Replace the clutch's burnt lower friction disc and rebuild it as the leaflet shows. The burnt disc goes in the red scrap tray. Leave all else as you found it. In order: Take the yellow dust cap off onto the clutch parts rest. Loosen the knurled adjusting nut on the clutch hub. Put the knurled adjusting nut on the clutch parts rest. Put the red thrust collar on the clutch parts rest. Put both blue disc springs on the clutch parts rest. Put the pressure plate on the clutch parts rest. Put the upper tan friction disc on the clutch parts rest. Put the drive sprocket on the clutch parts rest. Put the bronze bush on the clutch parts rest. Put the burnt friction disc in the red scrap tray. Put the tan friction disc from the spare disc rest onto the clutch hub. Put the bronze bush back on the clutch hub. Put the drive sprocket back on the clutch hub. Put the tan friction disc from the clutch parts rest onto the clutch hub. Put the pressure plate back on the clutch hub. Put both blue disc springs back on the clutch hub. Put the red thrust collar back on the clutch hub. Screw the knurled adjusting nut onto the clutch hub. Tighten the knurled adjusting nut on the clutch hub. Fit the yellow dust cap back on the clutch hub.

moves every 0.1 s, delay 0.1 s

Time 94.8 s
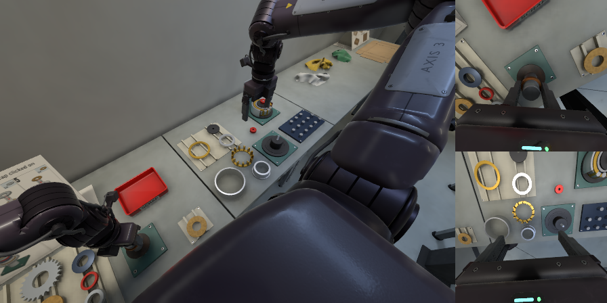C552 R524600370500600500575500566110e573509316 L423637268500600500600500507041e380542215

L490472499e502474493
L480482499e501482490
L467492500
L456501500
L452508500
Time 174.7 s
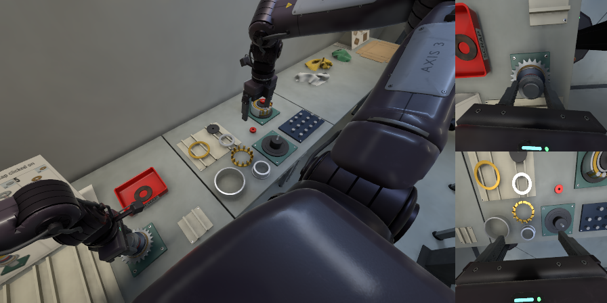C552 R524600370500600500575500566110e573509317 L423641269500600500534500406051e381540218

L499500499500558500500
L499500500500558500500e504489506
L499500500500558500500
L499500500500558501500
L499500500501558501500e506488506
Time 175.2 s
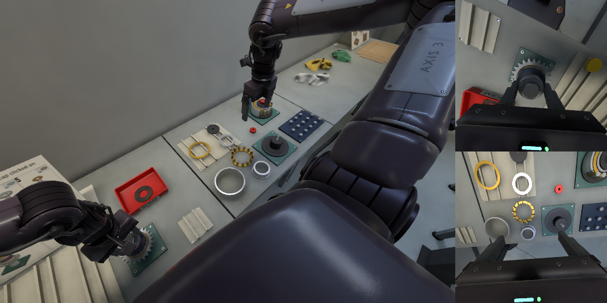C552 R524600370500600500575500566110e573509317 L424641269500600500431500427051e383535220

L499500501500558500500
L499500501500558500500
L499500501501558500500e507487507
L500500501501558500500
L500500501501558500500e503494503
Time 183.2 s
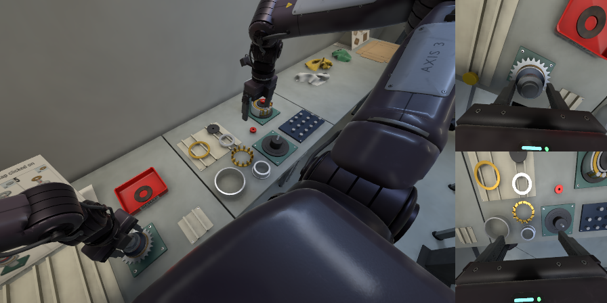C552 R524600370500600500575500566110e573509316 L423641269500600500543500590062e389523224

L500500497500473500500
L500500498500460500500
L500500499500451500500e495511499
L500500499500448500500
L500500498500447500500
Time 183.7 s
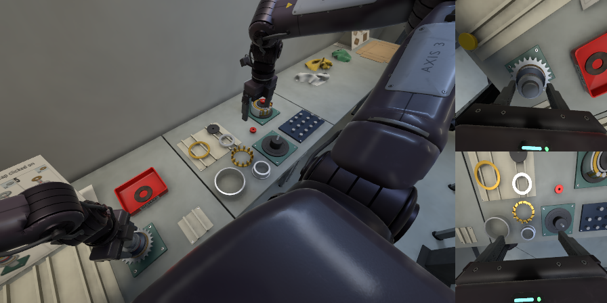C552 R524600370500600500575500566110e573509316 L424642269500600500471500596062e386529222

L500499498501446500500e495511495
L500499499501446500500
L500500498500447500500
L500500498500447500500
L500500499501447500500e497510498
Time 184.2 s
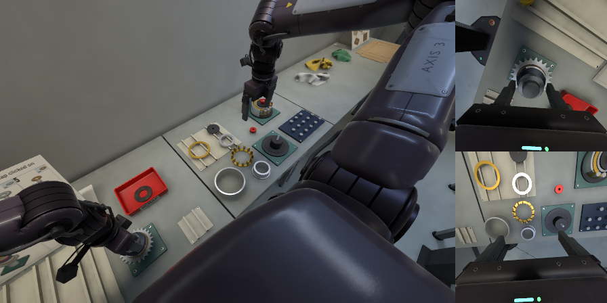C552 R524600370500600500575500566110e573509316 L423641269500600500403500524062e383535219

L500500499500447500500
L500499499500447500500
L500499499500447500500
L500500498500447500500e498508498
L500500498500447500500
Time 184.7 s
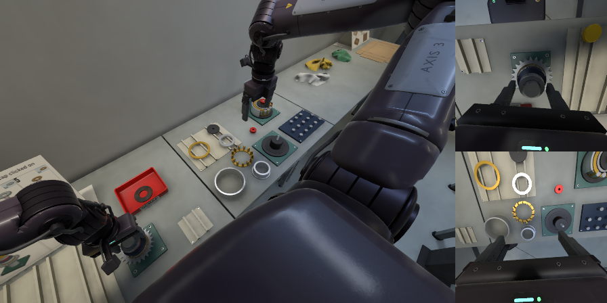C552 R524600370500600500576500566110e573509316 L423642269500600500429500430062e381540217

L500499499500447500500
L500500499500447500500
L500500499500447501500e498508499
L500499498500447500500
L500499498500447500500e499500499
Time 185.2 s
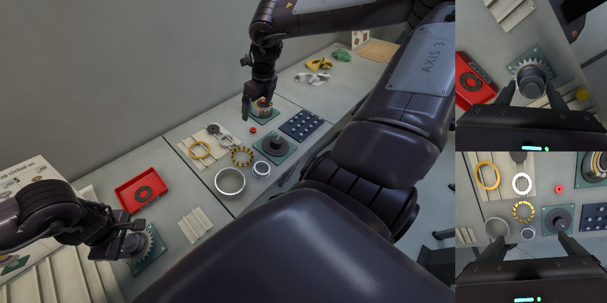C552 R524600370500600500575500566110e573509316 L424642269500600500533500406062e380546216

L500500498500447500500e501496502
L500500499500447500500
L500500499500449500460e500504501
L500499499500462500460e500498501
L500499498500477500460e501493502
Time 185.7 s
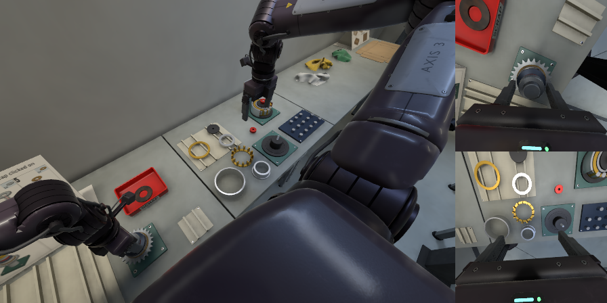C552 R524600370500600500575500566110e573509316 L423642269500600500592500460062e380545216

L500500498500489500500
L500499499
L500500499500500500460
L500500499500500500490
L500500499500500500490
L500500499501500500490
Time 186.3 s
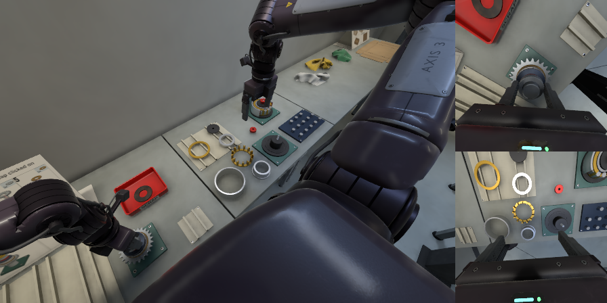C552 R524600370500600500575500566110e573509316 L424641269500600500595500469051e380544217

hold
hold
L500500499500514500500
L500500499500529500500e501493503
L500500499500541500500
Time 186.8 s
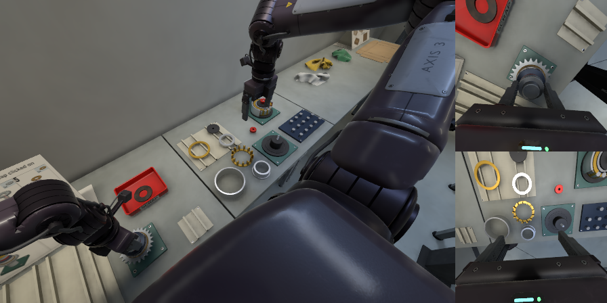C552 R524600370500600500575500566110e573509317 L424642269500600500586500449051e380543217

L499500499500551500500
L499500499500555500500e504490506
L499500499500556500500
L499500499500556500500
L499500500500556500500e503488504
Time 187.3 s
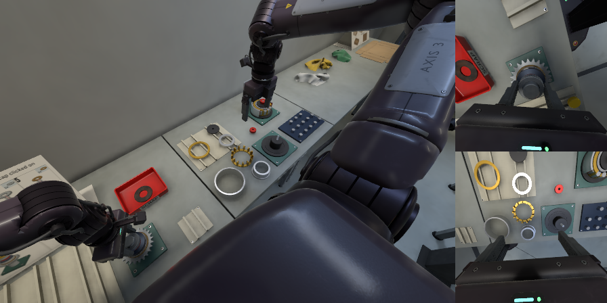C552 R524600370500600500576500566110e573509317 L423642269500600500490500400051e382538219

L499500500500556500500
L499500500501556500500
L499500500501556500500e505487505
L499500500501557500500
L499500501501556500500
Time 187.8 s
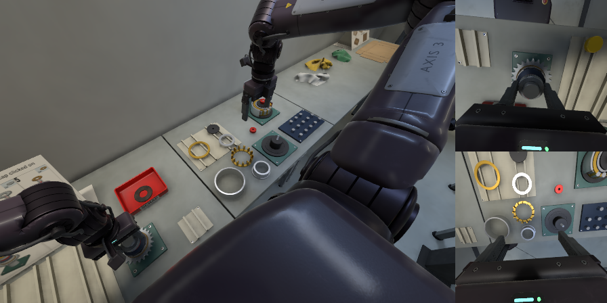C552 R524600370500600500575500566110e573509317 L423642269500600499412500452051e384531221

L500500501501556500500
L500500501501556500500
L500500501501554500500e502496502
L500500501501540500500
L500500501501526500500
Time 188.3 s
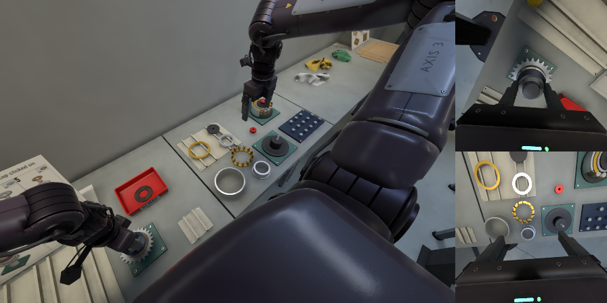C552 R524600370500600500575500566110e573509317 L423642269499600500413500549051e386527223

L500500501501520499500
L500500501501520499500
L501500501500521500500e497505499
L501500501500521500500
L501500501500520499500
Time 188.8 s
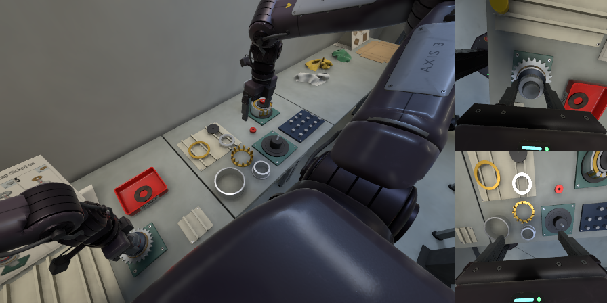C552 R524600370500600500575500566110e573509317 L423642269499600500435500576051e386528223

L501500500501521499500
L501500500500521499500
L501499500500521500500
L501499500500521500500e497507499
L501499500500521500500
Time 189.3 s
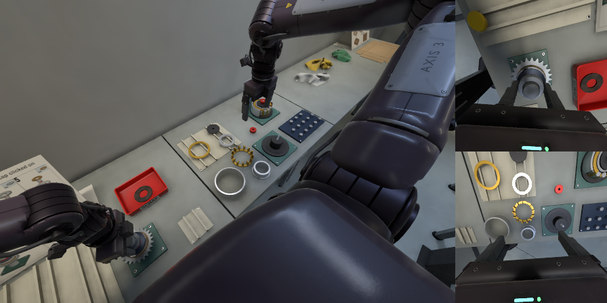C552 R524600370500600500575500566110e573509317 L423642268499600500468500595051e386527223

L501499500500516499500
L501499500501511499500
L500499500501509500500
L499499500500509500500
L499499500500509500500
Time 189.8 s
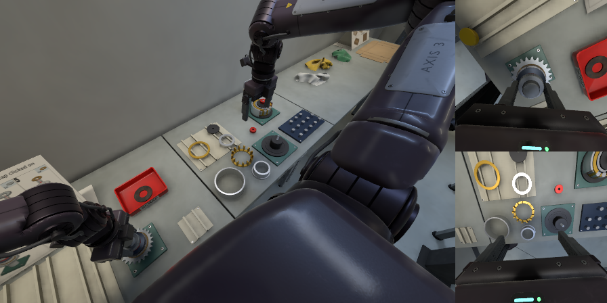C552 R524600370500600500575500566110e573509317 L423642269500600500487500599052e386527223

L499500500500509500500
L499500500500513500500
L500500500501519500500
L500499500501521500500
L500499500500520500500
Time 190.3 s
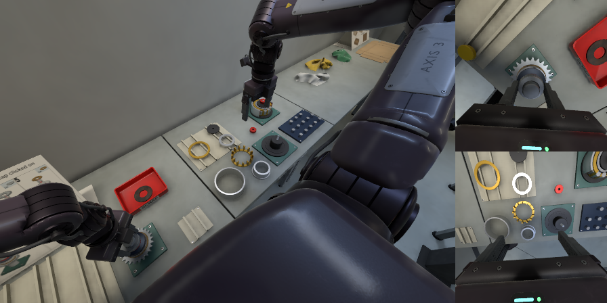C552 R524600370500600500575500566110e573509317 L423642269500600500514500599051e387526223

L500499500500514500500
hold
hold
L500500499500500500500
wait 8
L500500499500500500517
hold
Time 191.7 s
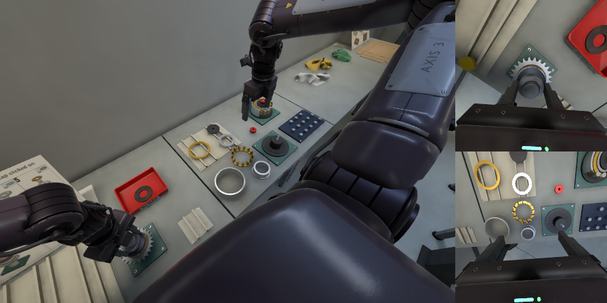C552 R524600370500600500575500566110e573509317 L423642269500600499523501597051e387525223

hold
hold
hold
hold
L500497497
L500493498
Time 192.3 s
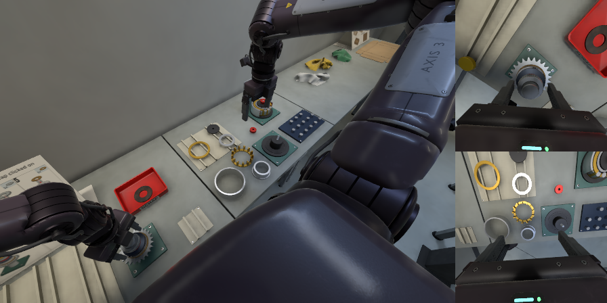C552 R524600370500600500575500566110e573509316 L423642268500600499524501597068e387525223

L500488498
L500481498
L500478497500493500489
L498481493500477500500
L496486485500462500500
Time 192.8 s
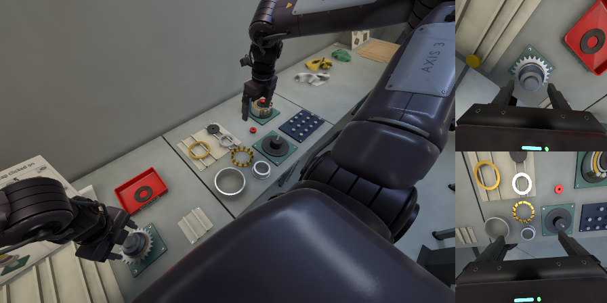C552 R524600370500600500575500566110e573509316 L423633268500600499514501599068e387521217

L493492477500451500500
L491498471500445500500e489507471
L491503468500443501500e489511471
L492506469500443501500e486523467
L492509469500443500500
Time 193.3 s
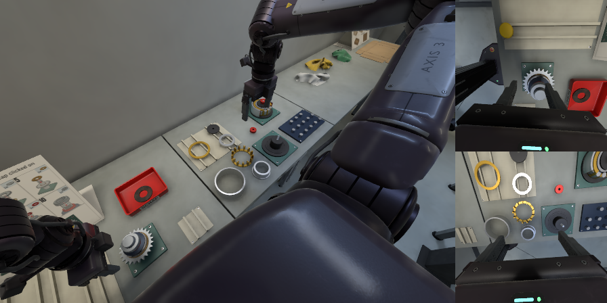C552 R524600370500600500575500566110e573509317 L419631254500600500425500566057e380528200

L491511470500443500500
L491512471500443500500
L492513472500443500500
L493514473499443500500
L493515475499444500500
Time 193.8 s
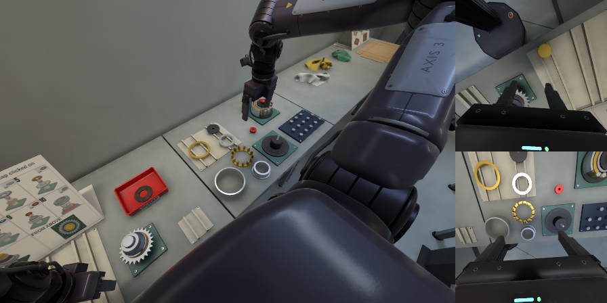C552 R524600370500600500575500566110e573509317 L414638239501600500407501463057e378539181

L493517476500444501500
L494519478500443501500e504522474
L495520481500443500500e506522476
L496520484500443500500e504515483
L497518488500443500500e505513488
